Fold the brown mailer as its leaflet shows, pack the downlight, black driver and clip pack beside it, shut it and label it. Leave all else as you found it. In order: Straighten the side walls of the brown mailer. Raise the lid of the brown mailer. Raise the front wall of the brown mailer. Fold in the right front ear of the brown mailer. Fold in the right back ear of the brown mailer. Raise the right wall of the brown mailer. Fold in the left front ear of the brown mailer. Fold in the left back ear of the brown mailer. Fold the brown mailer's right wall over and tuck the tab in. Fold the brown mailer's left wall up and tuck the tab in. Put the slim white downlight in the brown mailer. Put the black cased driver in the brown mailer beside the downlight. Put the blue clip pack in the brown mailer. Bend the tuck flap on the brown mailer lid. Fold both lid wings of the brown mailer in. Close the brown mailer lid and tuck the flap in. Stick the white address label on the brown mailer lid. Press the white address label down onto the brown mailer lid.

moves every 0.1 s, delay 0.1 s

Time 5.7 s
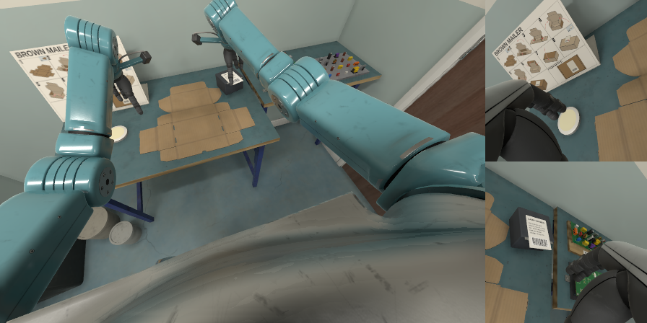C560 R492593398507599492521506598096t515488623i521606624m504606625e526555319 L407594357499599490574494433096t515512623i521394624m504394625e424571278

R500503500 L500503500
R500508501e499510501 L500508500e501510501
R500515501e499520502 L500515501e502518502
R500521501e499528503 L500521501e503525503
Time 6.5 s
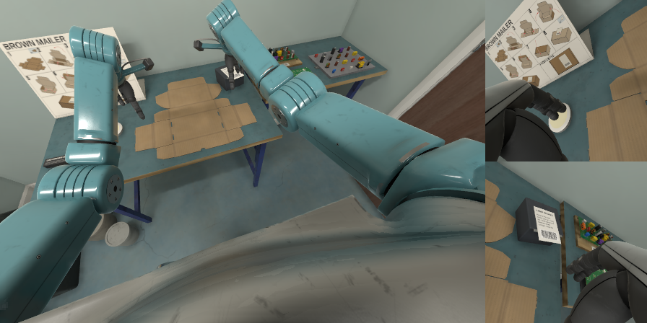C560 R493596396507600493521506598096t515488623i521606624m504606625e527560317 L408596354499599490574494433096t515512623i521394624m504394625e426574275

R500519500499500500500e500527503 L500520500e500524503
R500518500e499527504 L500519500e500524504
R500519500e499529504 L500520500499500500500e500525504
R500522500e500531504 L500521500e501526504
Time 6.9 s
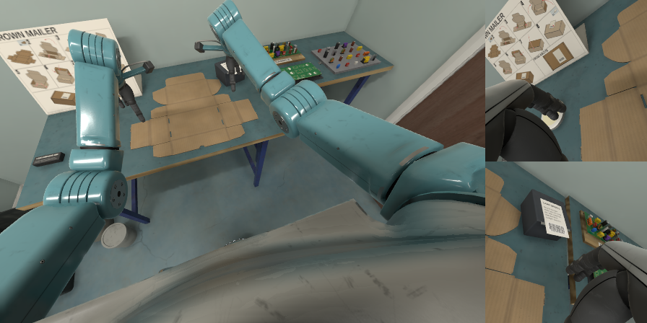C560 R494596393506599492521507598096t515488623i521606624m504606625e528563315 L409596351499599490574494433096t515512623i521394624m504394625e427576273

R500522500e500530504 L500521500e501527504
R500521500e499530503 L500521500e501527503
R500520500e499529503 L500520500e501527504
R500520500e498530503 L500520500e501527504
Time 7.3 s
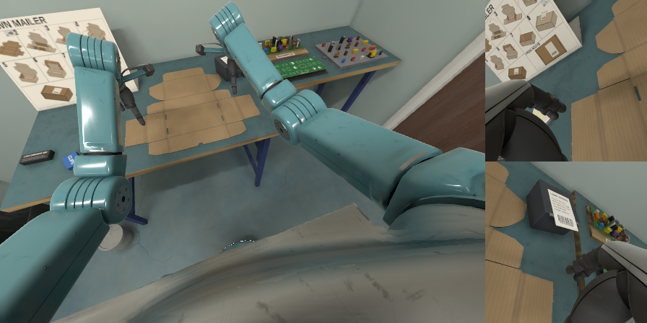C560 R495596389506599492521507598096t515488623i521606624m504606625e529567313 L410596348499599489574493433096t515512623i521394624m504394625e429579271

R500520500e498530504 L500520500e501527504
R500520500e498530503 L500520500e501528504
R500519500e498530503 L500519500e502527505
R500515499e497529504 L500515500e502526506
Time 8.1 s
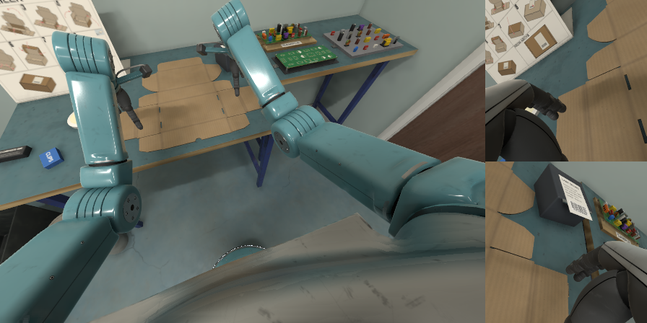C560 R498592382506600493522506597096t515488623i521606624m504606625e530574309 L413592340499600490574494433096t515512623i521394624m504394625e433583268

hold
hold
R492506515500499500500e498484508 L490511519499501501500e484489505
R484511529e495467514 L479520538499501502500e472474512
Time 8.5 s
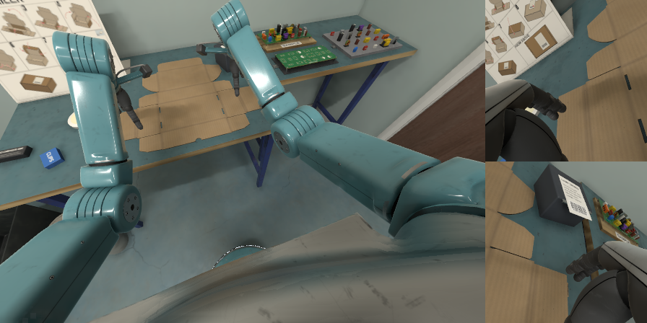C560 R497593382506600493522506597096t515488623i521606624m504606625e529574309 L413593341499600490574494432096t515512623i521394624m504394625e433583268

R485516530e493465513 L476520544e477464517
R489518521500499500500e492470508 L482514542e489459520
R493518514e492477505 L487510536502500499500e497456519
R496519509e495487502 L490514528502499498500e502459516
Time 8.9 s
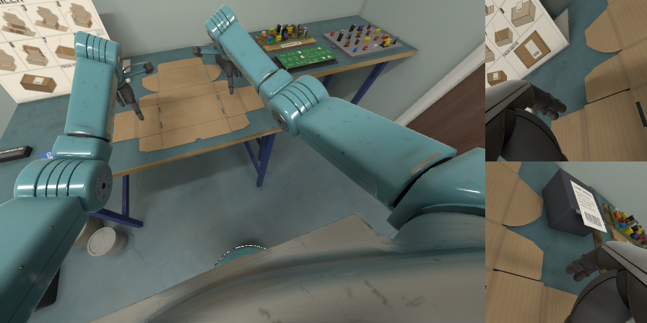C560 R491599393507599492520506598096t515488623i521606624m504606625e526560314 L404600359497599488573494432096t515512623i521394624m504394625e425569275

R498518504e498496501 L493516519e506465513
L496510509
R500503500
hold
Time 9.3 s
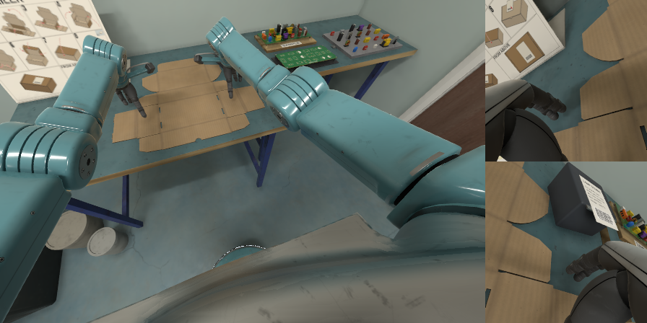C560 R491604394507599493520506598096t515488623i521606624m504606625e525557314 L402605365499599489574494433096t515512623i521394624m504394625e427555280

hold
L500500501500499500500
hold
R500501500 L500501500
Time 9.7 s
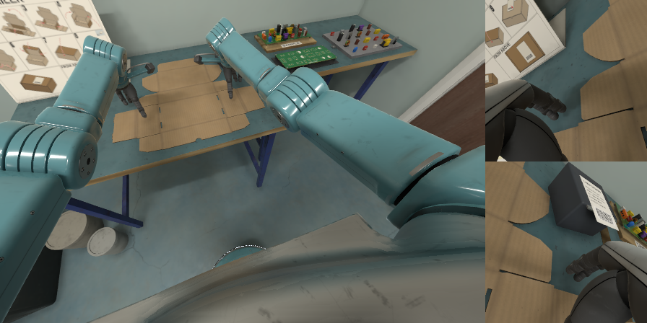C560 R491605394507599493520506598096t515488623i521606624m504606625e525557314 L402605365499599490574494433096t515512623i521394624m504394625e427554281

R500503501 L500504500
R500504501 L500505500
R500505500 L500505500
R500505499 L500505500
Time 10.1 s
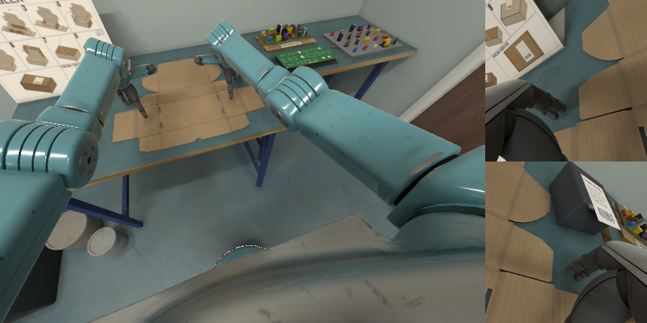C560 R491606395507600493520506598096t515488623i521606624m504606625e525557314 L402606365499599490574494433096t515512623i521394624m504394625e427554281

R500505500e502499501 L500505500
R500505500e502497502 L500505500
R501505500e501499502 L500505500
R500505500e500500501 L500505500
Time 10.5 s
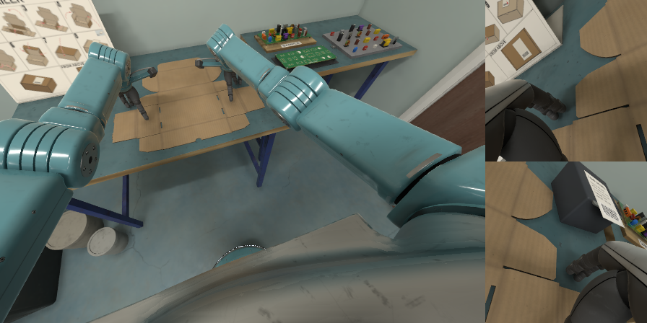C560 R491608395507599493520506598096t515488623i521606624m504606625e525557314 L402608365499599490574494433096t515512623i521394624m504394625e428554281

R500505500 L500504500e497500500
R500505500 L500506500e497500500
R500500501 L499500500e501500500
L500500500
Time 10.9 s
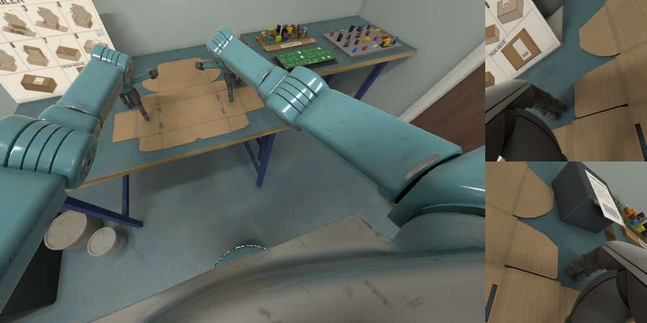C560 R491609395507600494520505598096t515488623i521606624m504606625e526557315 L402609366498600491574495433096t515512623i521394624m504394625e428553281

hold
hold
hold
Lm501499500
R499501499 L501501499
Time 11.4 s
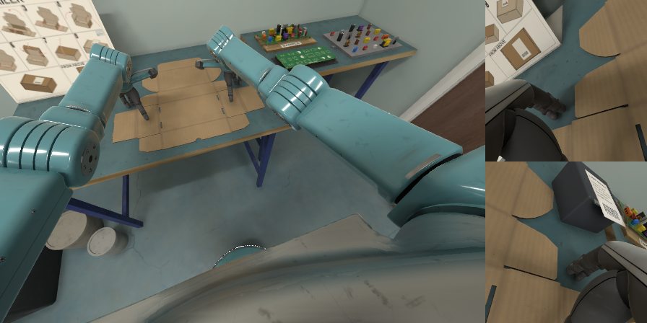C560 R491609395507600493520506598096t515488623i521606624m504607625e525556314 L402609366499599490574494433096t515512623i521394624m504394625e428553281

R498501496 L504501498
R497501492499501501500 L507501496
R496501490 L509501494
R496502489 L510501493500501499500m500501501e490519491
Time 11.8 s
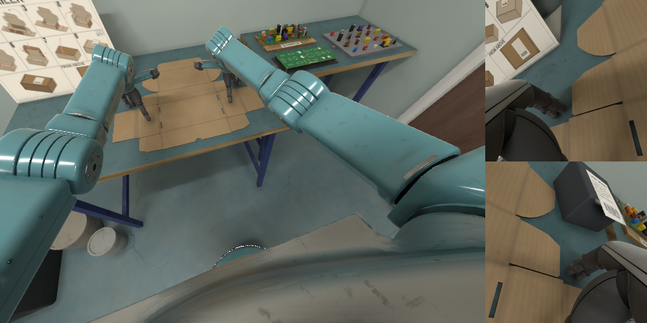C560 R490609393506600492521506598096t515488623i521606624m504608625e527559314 L404609364499600490574494433096t515512623i521394624m505392625e427558280

R499502487 L509501490m500502501
R502502484m501498501 L507502485m499502501
R506502480m500497501 L508502479499499499500
R509501475m500496501 L510502473m499504500
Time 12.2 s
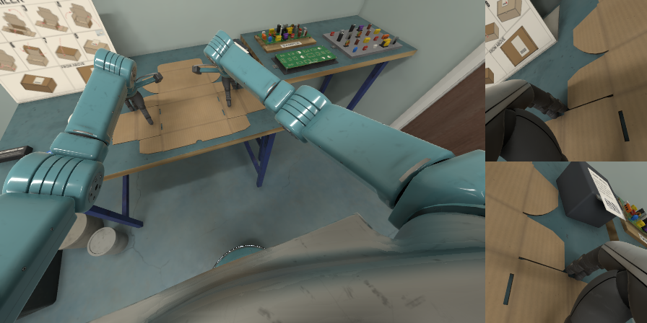C560 R489609387506600493521506598096t515488623i521606624m504609625e531566314 L407609360499600491574495433096t515512623i521394624m504391625e423567275

R511501468499499500500 L511502466499499499500
R512502464m500496501 L512502462
R513502463 L512501461499498500500m500504501
R513501463 L513501462e485518478
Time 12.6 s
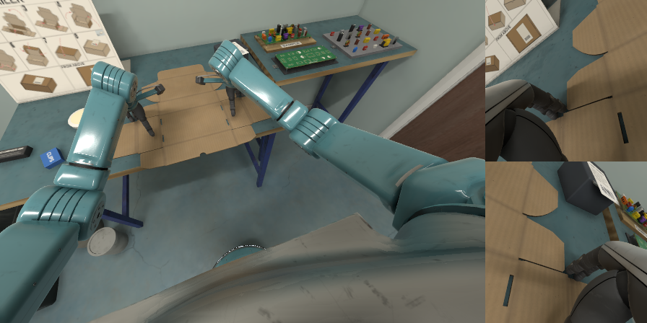C560 R493609376506600493520505598096t515488623i521606624m504607625e542578311 L412609347499600491574495433096t515512623i521394624m504393625e418580266

R513501463498499499500 L513501463e483513479
R512501464m500497500 L512501464e488513480
R511502470 L510501469
R508502478499500500500 L508501477
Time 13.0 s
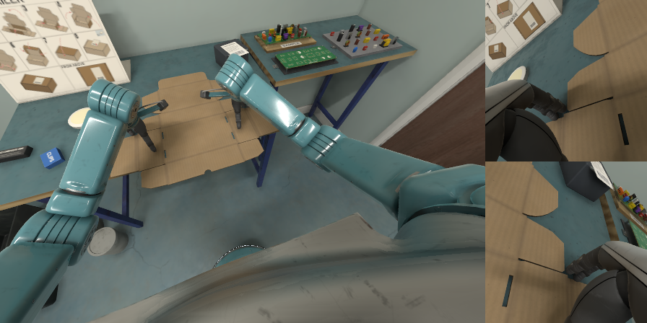C560 R499609359506600493519505598096t515488623i521606624m504606625e550586306 L418609330499600491575495434096t515512623i521394624m504394625e412588257

R504501488 L504501489m500501500
Rm499498501 L501501497
hold
Rm499499501
R500498502499501501500t500503501i500497501m500495500 L500497500500500499500
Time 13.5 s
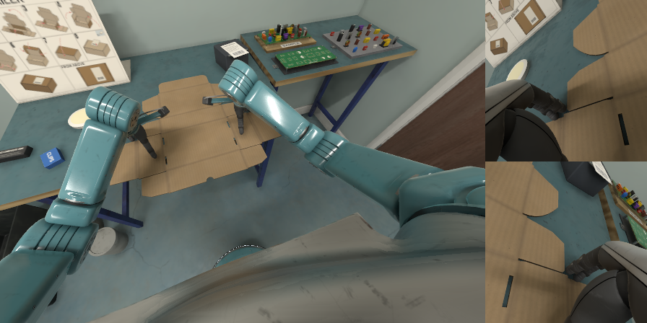C560 R501609354506600493518506598096t515488623i521606624m504605625e553589304 L419609326499600491575495434096t515512623i521394624m504394625e411590253

R500487507498501503500t500509501i500491501m500490500 L500484501502500499500
R500478513496502508500t500511501i500489501m500489500 L505473499507501499500m500500501
R501480518491504517500t500512500i500488500m500488500e501491508 L519475491518504500500m500499500
R502489520488505524500t500511500i500489500m500489500e505496504 L532483482527506500500
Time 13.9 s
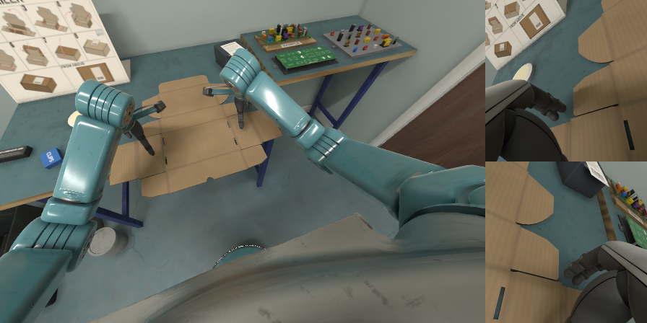C560 R500604357501600490520509598086t515496625i521597626m504597625e552587306 L420603326500600495575497434096t515512623i521394624m504395626e411589254

R503495521487506528500t500505501i500497501m500498500 L537488478531506500500
R503497520487507529500t500502500i500499500m500499500 L538489478532507499500m500499500
R502498520486507528500t500504500i500497500m500497500 L538490478532507499500e498520455
R502499520487507528500t500511500i500494500 L539491478532507499500e498517454
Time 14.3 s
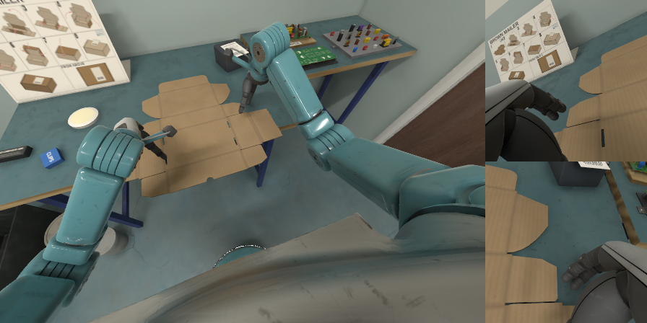C560 R500600365463589473519535592071t515504625i521590626m504590626e554586306 L434596319501593537569526432096t515512623i521394624m504394625e411599239

R502500520487507528500t501522499i500487500m500492499 L539494478532507499500e500515453
R502500519487507528500t500500499i500500499m500499500 L535501479529506499500e501512455
R500500519487506528500t500494500i500502500 L524516483518505499500
R500501518487506528500t499489500e505495504 L512527489508503500500
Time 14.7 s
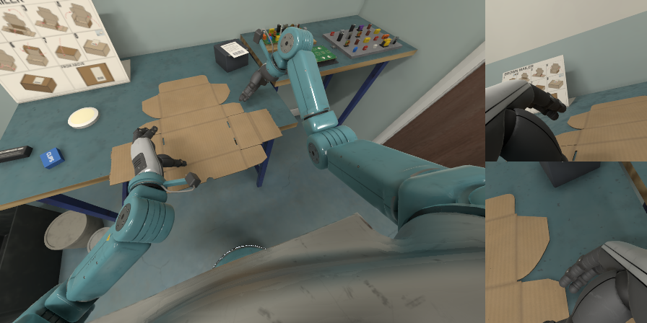C560 R499599373428559464508559580047t516519624i521580626m504583625e553585307 L450593311507568573563553444096t515512623i521394624m504393626e411605220

R500501518487507528500i500502500e505493505 L504527496
R501501518487507526500e501492506 L501522500
R499501515489506522500e497492506 L500520501
R496502510492505516500e496494504 L499519501
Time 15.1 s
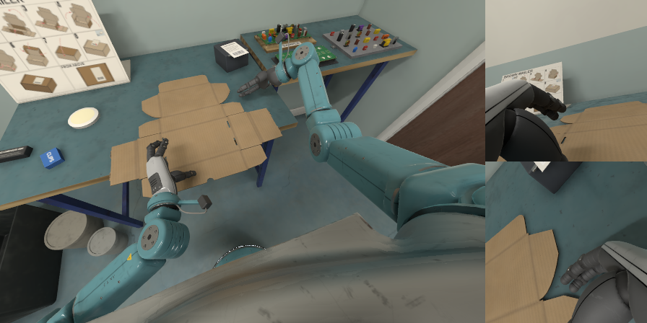C560 R498597380409518463487572568062t515509624i521585626m504585626e554582309 L453602309509562578562557447096t515512623i521394624m504393626e410606212

R490502503 L500511500
R482503496
R473504491501500498500
R466504489501500498500
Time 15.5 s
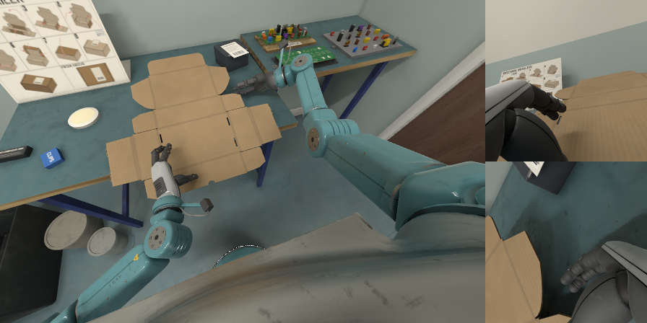C560 R494597382406502467479575563062t515508624i521585626m504585626e551581310 L453607309509563577562557446096t516512623i521394624m504393626e410606210

R465502489
R468501489 Lt499501500
R475500491
R484500494 L500498500
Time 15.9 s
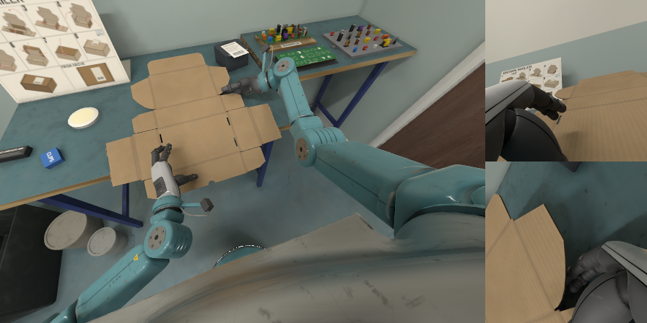C560 R480598378406504467481574564062t515508624i521585626m504585626e544585306 L453607309509563577562557446096t516512623i521394624m504393626e410606210

R493500497 L500492500
L500483501500500498500t499501500
L502471505500499493500
L505469509501499486500e508503517
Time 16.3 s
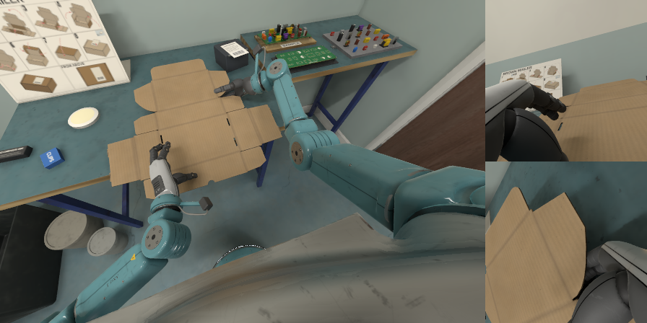C560 R476598376406504467481574564062t515508624i521586626m504585626e542586305 L453604309510563577563556446096t515513623i521394624m504393626e410606211

L509482512501499477500
L511498514501500471500t500499500
L512506514502499469500
L512510514502499469500e515506498
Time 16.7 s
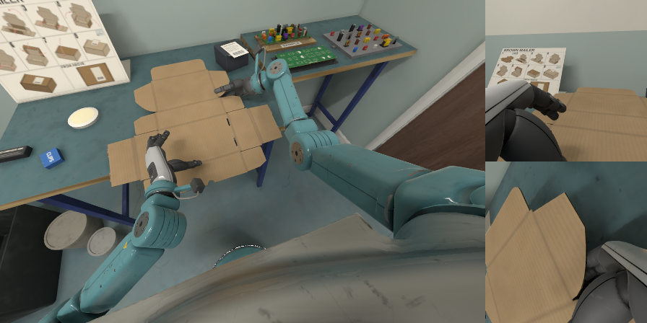C560 R476598376406504467481574564062t515508624i521586626m504585626e542586305 L457596314527556578577535447096t515513623i521394624m504393626e416608216

L512514514502499472500e513505497
L511518512501500477500e511504495
L507522507501500487500e508502493
L503523504
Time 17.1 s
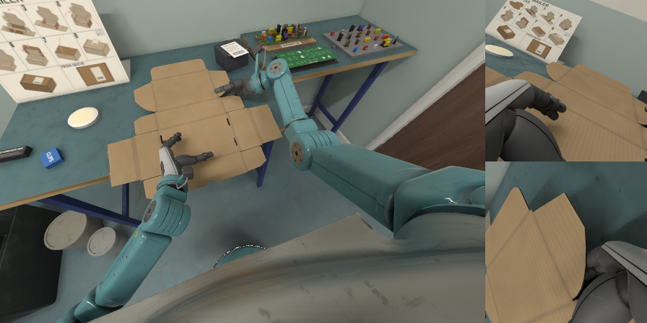C560 R476598376406504467481574564062t515508624i521586626m504585626e542586305 L463601319546539579586503449096t515512623i521394624m504393626e421610214

L501519502
L501515501499500500500
L501515502
R499500501i500498500 L501515502m497501500
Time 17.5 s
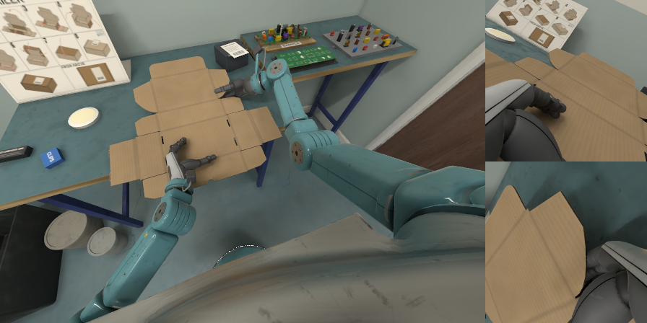C560 R476598376406504467481574564063t515508624i521587625m504585626e542586305 L464608321547536580586501449096t515512623i521394624m508393625e423611212

L501513502m493501500
Ri501496500 Lm491502501
Lm490503501
Ri501495500 Lm489503502
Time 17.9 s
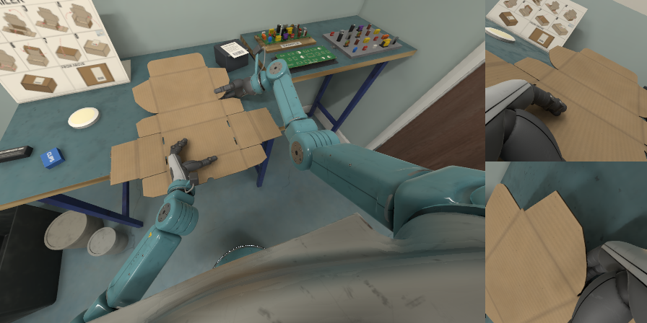C560 R476598376406504467481574564063t515508624i521588625m504585626e542586305 L464609321547536581586503449096t515512623i522394624m511392624e424611211

Lm488504502
Ri500495500 Lm488504502
Ri500494500 Lm487504502
Lm487505501
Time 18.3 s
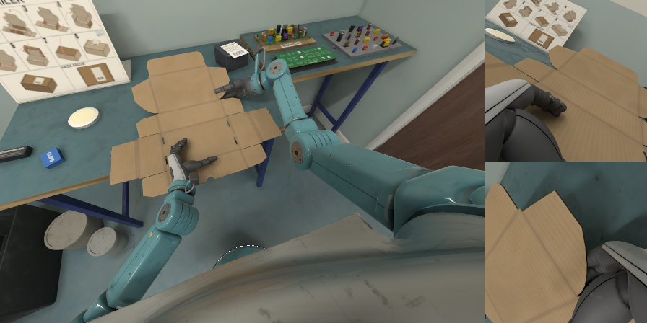C560 R476598376406504467481575564063t515508624i521587625m504585626e542586305 L464609321546536581586503449096t515512623i522394624m510392625e424611211

Lm487505501
Lm487506501
Lm488506501
Ri501495500
Lm487506501
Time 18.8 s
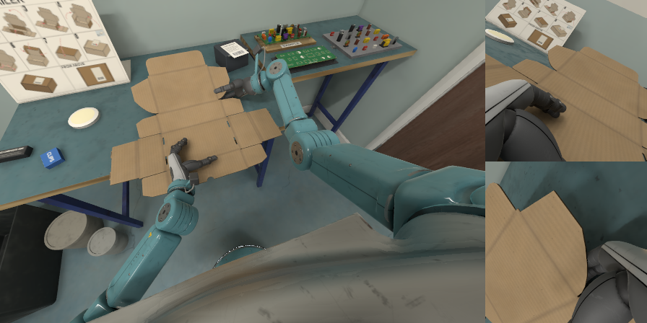C560 R476598376406504467481574564062t515508624i521586625m504585626e542586305 L464609321546536581586504449096t515512623i521394624m508392625e424611212

hold
Ri500495500 Lm487507501
Lm486507501
hold
Lm486508501
R500499501 Lm485508501
R501494500499500503500
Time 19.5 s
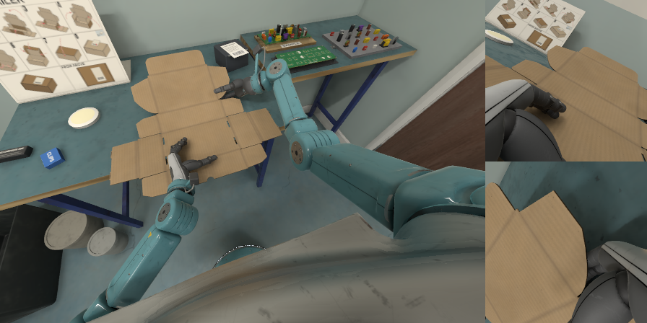C560 R476598376406504467481574564062t515508624i521585625m504585626e542586305 L464609321547535581586504449096t515512623i521394624m506393625e424611212

R503488498498498506500i501495501
R506483494499495509500 Lm486509501
R509480491500491511500
R510481488501490511500 Lm486509501
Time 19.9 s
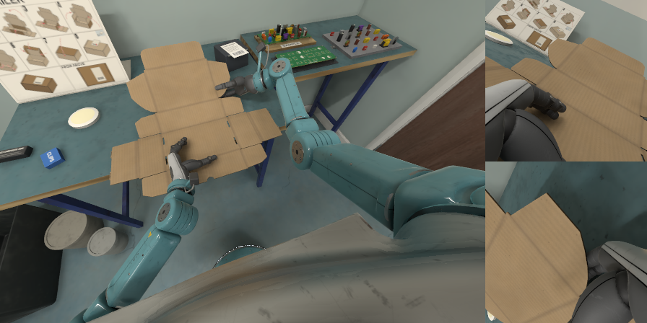C560 R477595375406498465475574562062t515508624i521586626m504585626e543586305 L464608322547535581586505449096t515512623i521394624m505393625e423611212

R509482486502489509500
R509484482504489509500i500496499e509503500 Lm486509501
R510487479508488510500e515507497
R511494475516487513500i499499499m500497499e519509495
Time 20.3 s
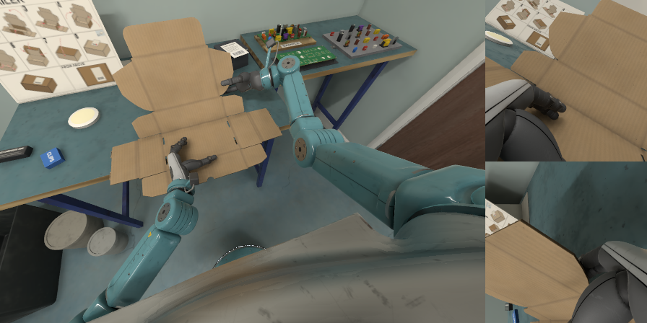C560 R482585368415485450454567559062t515508624i522583626m504588626e545585306 L464608322547535581586505449096t515512623i521394624m504393625e424611212

R510499473522486515500m500496499e519508495
R508504476523488514500i499502500m500495499e515506496
R506506482520491512500i500503500e511505497
R505507485519493510500i500503500m500496500e508504498
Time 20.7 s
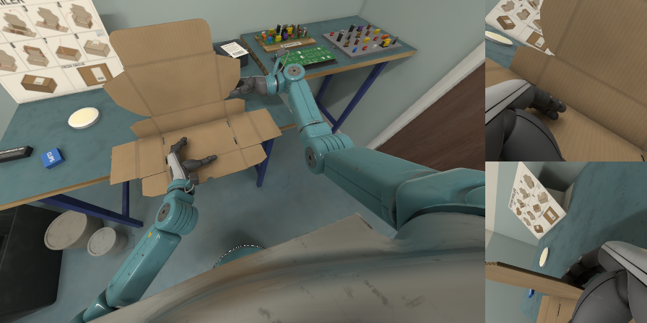C560 R486584357429487431432538563061t515508624i521582625m504587625e552589304 L464608322547535581586505449096t515512623i521394624m504393625e423611212

R505508485520493510500m499496500
R506512481525492511500m499496501
R506516479529491512500i500501500
R506518480528492510500e506504496 Lm486510501
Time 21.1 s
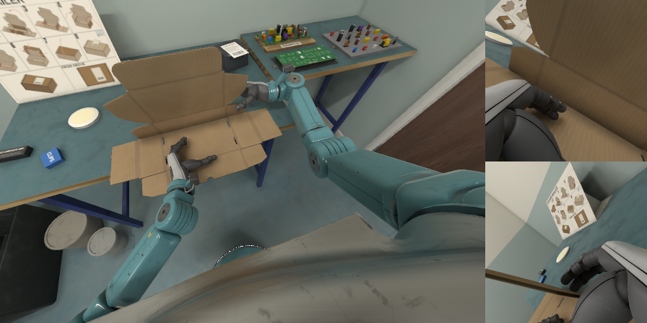C560 R489588349437501422422506563062t515508624i521585625m504585625e554591302 L464608322547535581586505449096t515512623i521394624m504393625e423611212

R505518484524493507500m500499500e509504497
R505516488519495505500e506504497
R503514492514497504500e503504496
R501508496508499502500m499500500
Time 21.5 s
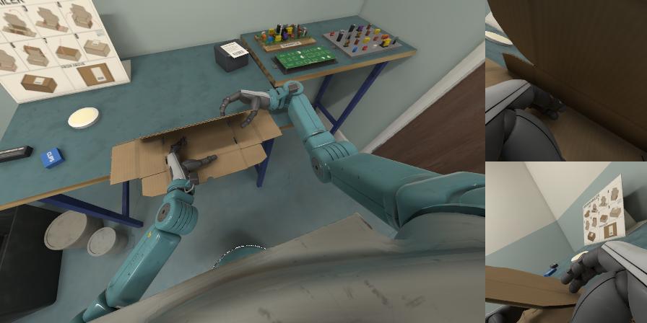C560 R492595342444522420418476551062t515508624i521585625m504584625e557593300 L464608322547535581586505449096t515512623i521394624m504393626e423611212

R500505498 Lm487510500
hold
hold
hold
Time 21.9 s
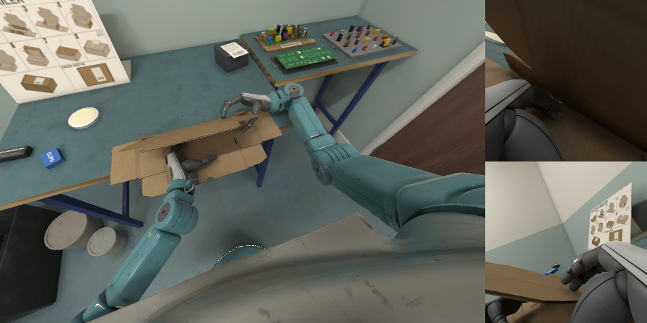C560 R493597341443527422418469549063t515508624i521585625m504587625e557594300 L464608322547535581586505449096t515512623i521394624m504393625e423611212

Rm498496500
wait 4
Rm498495500 Lm488510501
hold
hold
Rm499495500
hold
Rm499494500
hold
hold
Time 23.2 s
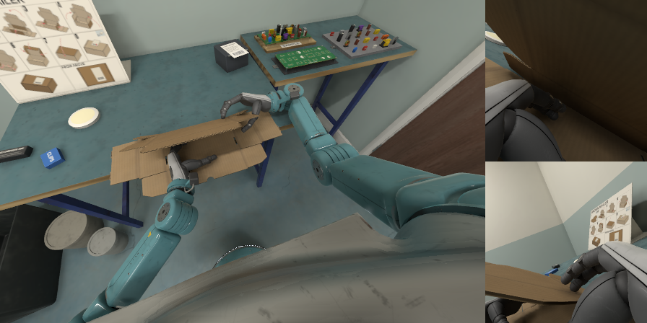C560 R493597341443527422418469549063t515508624i521585625m504587625e557594300 L464608322547535581586505449096t515512623i521394624m504393625e423611212

hold
hold
Rm499494500
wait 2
R499502501498499498500m499494499
R498498504493500497500
R496492509487502495500
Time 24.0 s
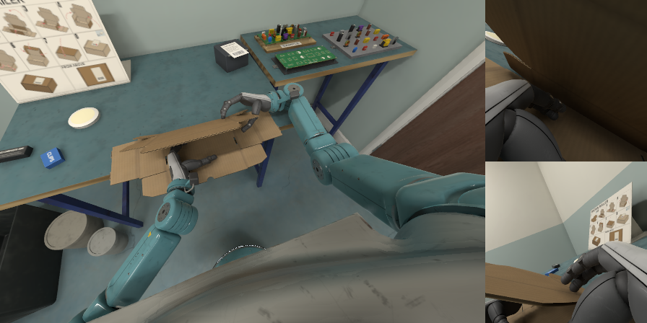C560 R492597341444526421418470549062t515508624i521585625m504586625e557594300 L464608322547535581586505449096t515512623i521394624m504393625e423611212

R494485516477505492500 Lm488510501
R492481522469507489500
R492483524468509488500
R493487523471509488500m501500500
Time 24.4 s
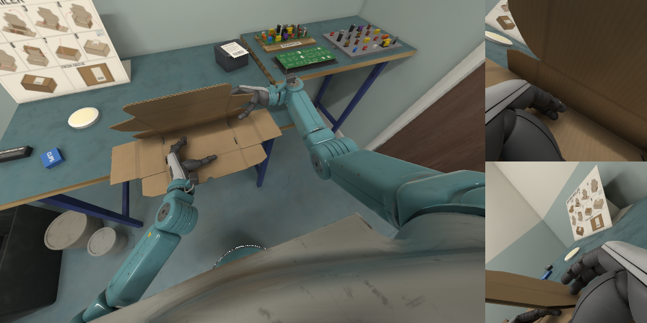C560 R490589347440505420420500560060t515508624i521585625m503581625e556591302 L464608322547535581586505449096t515512623i521394624m504394625e423611212

R493490521473509488500
R493491521474508488500m501502500
R492495521476509488500
R492498521479510488500m500503500 Lm489510501
